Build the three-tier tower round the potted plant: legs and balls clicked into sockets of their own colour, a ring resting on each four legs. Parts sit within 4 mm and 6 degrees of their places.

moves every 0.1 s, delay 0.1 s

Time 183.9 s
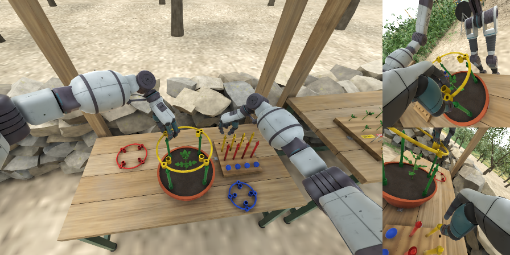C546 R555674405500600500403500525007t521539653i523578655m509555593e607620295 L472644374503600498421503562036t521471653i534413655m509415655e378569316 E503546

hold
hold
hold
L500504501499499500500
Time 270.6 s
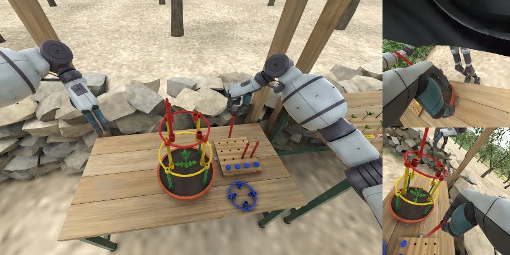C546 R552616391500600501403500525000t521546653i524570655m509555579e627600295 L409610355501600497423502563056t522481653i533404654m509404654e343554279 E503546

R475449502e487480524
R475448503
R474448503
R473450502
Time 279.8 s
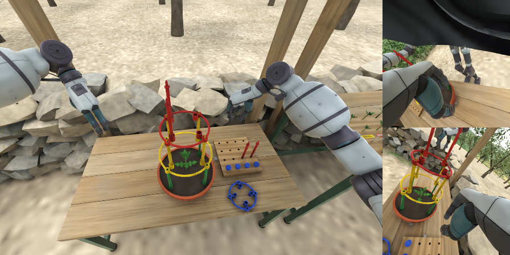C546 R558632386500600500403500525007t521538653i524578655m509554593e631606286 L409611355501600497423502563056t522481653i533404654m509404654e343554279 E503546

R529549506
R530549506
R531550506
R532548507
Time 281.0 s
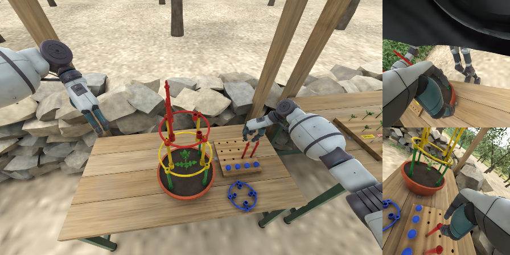C546 R587674392500600500403500525007t521538653i524578655m509554593e629614280 L409610355501600497423502563056t522481653i533404654m509404654e343554279 E503546

hold
hold
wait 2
R500503500
R500508500
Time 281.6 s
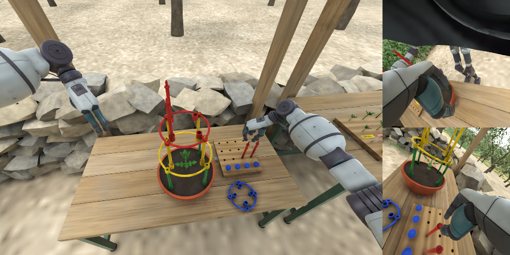C546 R587674392500600500403500525007t521538653i524578655m509554593e629615280 L409611355501600497423502563056t522481653i533404654m509404654e343554279 E503546

R499513500
R499515500e498502500
R500514500
R501511500
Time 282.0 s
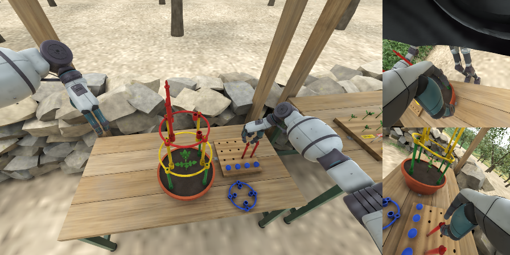C546 R587680392500600500403500525007t521538653i524578655m509554593e628616280 L409611355501600497423502563056t522481653i533404654m509404654e343554279 E503546

R500506500
hold
hold
Rt500503500i500496500
Rt500504500i500494500
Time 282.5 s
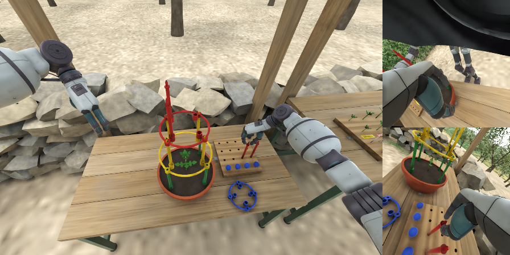C546 R587681392500600500403500525007t521539653i524577655m509554593e627616280 L409610355501600497423502563056t522481653i533404654m509404654e343554279 E503546

Rt500504500i500494500
Rt500504500i501494500
Rt500504500i501494500
Rt500504500i501494500
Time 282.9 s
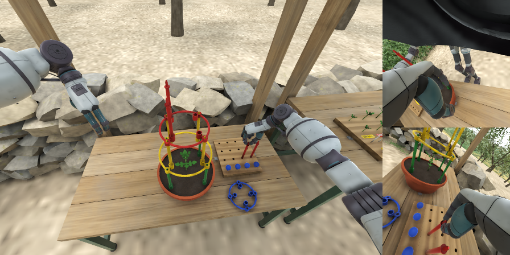C546 R587681392500600500403500525000t521543653i524570656m509554593e627616280 L409611355501600497423502563056t522481653i533404654m509404654e343554279 E503546

Rt500501500i500497499
Rt501505498i501494497m500500498
Rt501509497i501491496m500499496
hold
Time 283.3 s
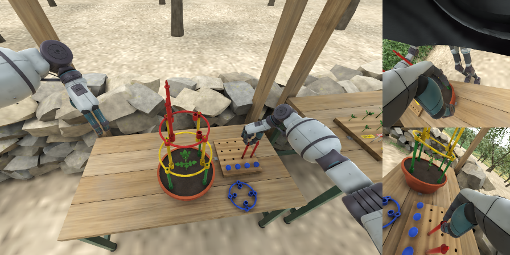C546 R587681392500600500403500525000t521544653i525569655m509554591e627616280 L409611355501600497423502563056t522481653i533404654m509404654e343554279 E503546

R500496500t501509497i502491497m500500496
R500491500m500500496
R500480500m500500496
R499467499m500500496
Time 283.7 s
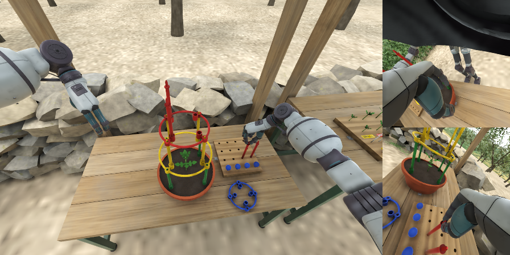C546 R587678392500600500403500525000t521545653i525569655m509553586e628615280 L409610355501600497423502563056t522481653i533404654m509404654e343554279 E503546

R496455498
R492449495m500500496
R488447491
R484446488
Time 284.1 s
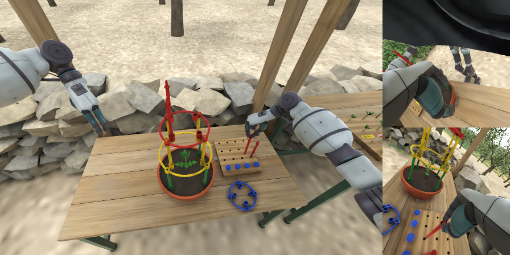C546 R584658390501600501403501525000t521545652i525569655m509554581e633610279 L409611355501600497423502563056t522481653i533404654m509404654e343554279 E503546

R481447487t502508498m500501498e512485499
R479448486e511485501
R478450485e508486502
R477451484m500502499
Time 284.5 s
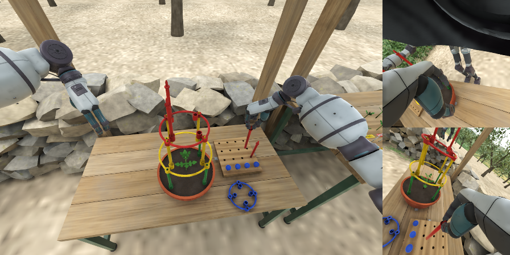C546 R576636384501600501403501525000t521545653i525568655m509554579e638604279 L409611355501600497423503563056t522481653i533404654m509404654e343554279 E503546

R477449485
R477450484
R478450484
R478448484
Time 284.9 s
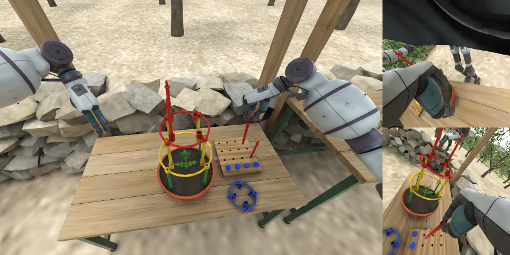C546 R566616378501600501403501525000t521545653i525568655m509556578e639599281 L409611355501600497423502563056t522481653i533404654m509404654e343554279 E503546

R478449485
R477450485
R477450485
R476450485t503509498
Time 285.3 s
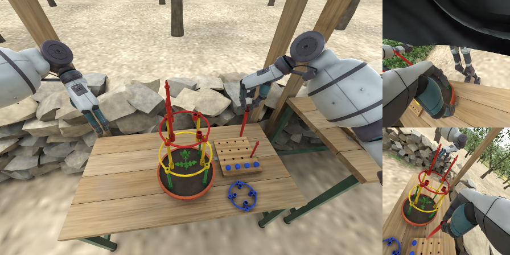C546 R557595371500600501403500525000t521545653i525568655m509556578e638593287 L409611355501600497423502563056t522481653i533404654m509404654e343554279 E503546

R474451485
R473452484
R470454483
R467456483
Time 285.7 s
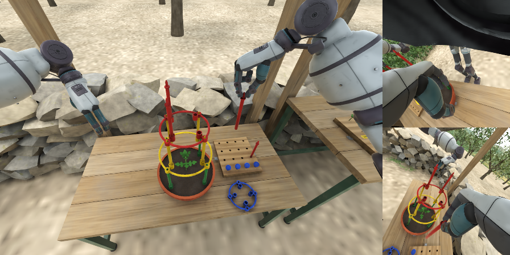C546 R546575365500600501403500525000t522545653i525568655m509556578e634586296 L409611355501600497423502563056t522481653i533404654m509404654e343554279 E503546

R463461482
R459467481
R454475479
R451483479
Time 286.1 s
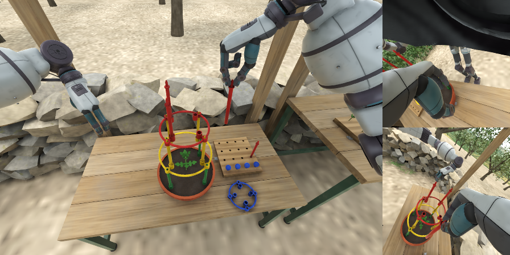C546 R529561357500600500403500525000t522545653i525568655m509556578e625580307 L409611355501600497423502563056t522481653i533404654m509404654e343554279 E503546

R451493479
R455502482
R464506486
R476506491
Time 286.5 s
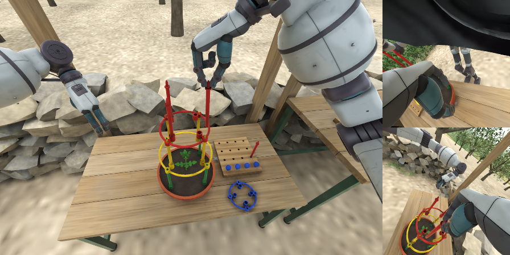C546 R511560349501600500403500525000t522545653i525568655m509556578e615579314 L409611355501600497423502563056t522481653i533404654m509404654e343554279 E503546

R488504495
R496502498
hold
hold
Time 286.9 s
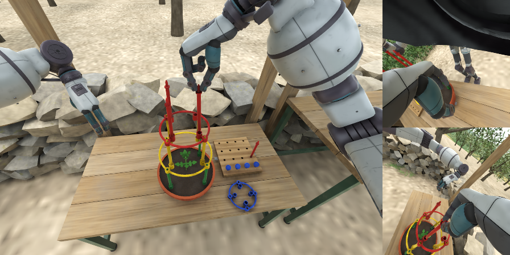C546 R507561348500600500403500525000t522545653i525568655m509556578e613580315 L409611355501600497423502563056t522481653i533404654m509404654e343554279 E503546

hold
hold
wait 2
R500503500
R500507500t503509497i500492497
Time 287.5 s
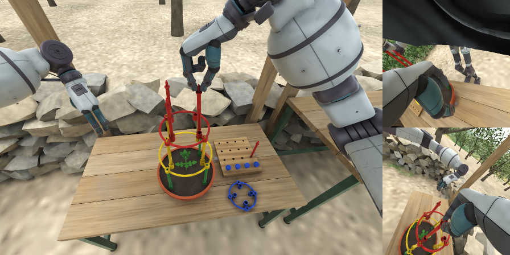C546 R507561348500600500403500525000t522545653i525568655m509556578e613580315 L409611355501600497423502563056t522481653i533404654m509404654e343554279 E503546

R500509500
R500508500
R500507500
R500508499
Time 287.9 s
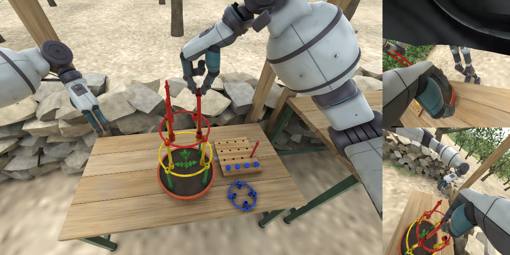C546 R507565348500600500403500525000t522545653i524569655m509556578e614582314 L409611355501600497423502563056t522481653i533404654m509404654e343554279 E503546

R500508499
R501507500
hold
hold
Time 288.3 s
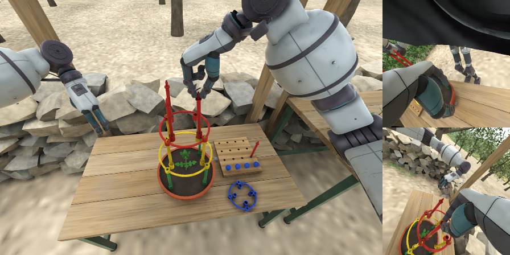C546 R508568348500600500403500525000t522545653i524569655m509556578e615584313 L409611355501600497423502563056t522481653i533404654m509404654e343554279 E503546

hold
R500500500
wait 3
R502503500
R504506500
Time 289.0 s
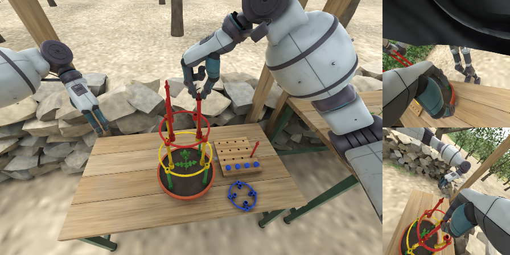C546 R508568348500600500403500525000t522545653i524569655m509556578e615584312 L409611355501600497423502563056t522481653i533404654m509404654e343554279 E503546

R505509499
R505510499
R503511500
R501514500
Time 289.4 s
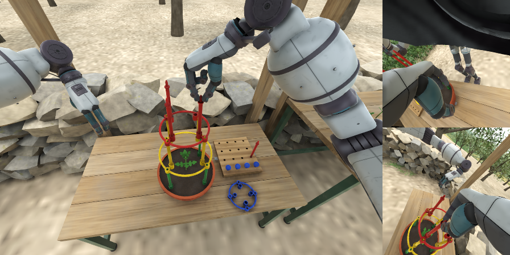C546 R510571348500600501403499525000t523545653i525569655m509556578e617586311 L409611355501600498423502563056t522481653i533404654m509404654e343554279 E503546

R500516500
R500517501t500508498i502491498
R500517501
hold
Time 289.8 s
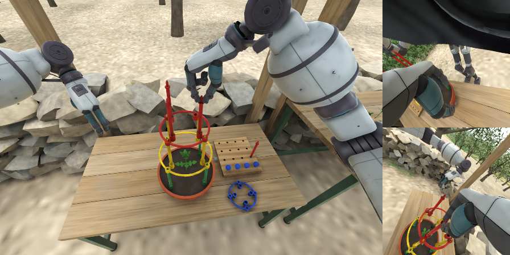C546 R510572349499600501403498525000t523544653i525567655m509556578e618587311 L409611355501600497423502563056t522481653i533404654m509404654e343554280 E503546

hold
hold
R501512500
R501507500
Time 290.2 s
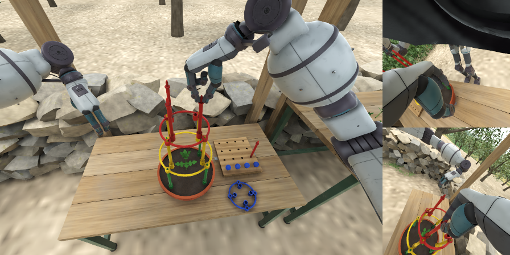C546 R510571349499600501403499525000t523544653i525567655m509556578e617587311 L409611355501600497423503563056t522481653i533404654m509404654e343554280 E503546

R501502500
R500498500t500507498i501494498
R500498500t500502499i500497499
Rt500499500i500500499
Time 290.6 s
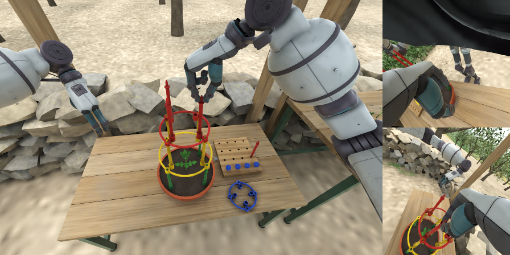C546 R509571348500600500403500525000t523543653i525568655m509556578e617586310 L409610355501600497423502563056t522481653i533404654m509404654e343554278 E503546

hold
Rt500499500i500501500
hold
Rt500497500i499502500
Rt500495500i499507500m500499504
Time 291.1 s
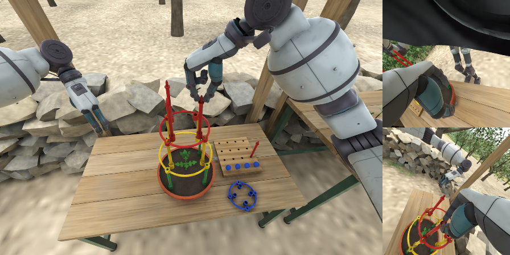C546 R510570348500600500403500525002t522541653i525570655m509556578e617585311 L409610355501600498423502563056t522481653i533404654m509404654e343554279 E503546

Ri499508500m500497506
Rt499498500i499506500m500499509
Rt499501500
Rm500500503
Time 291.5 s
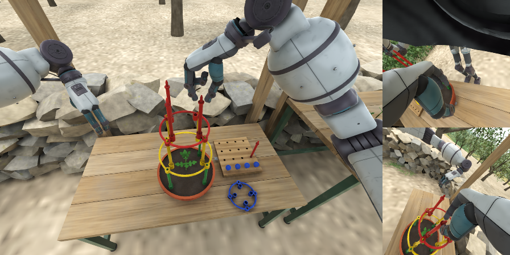C546 R510570348500600500403500525009t522537653i524578655m509554586e617585311 L409610355501600498423502563056t522481653i533404654m509404654e343554279 E503546

R500500500m500500503
R500495500
R501487500m500500503
R504476502m500500503
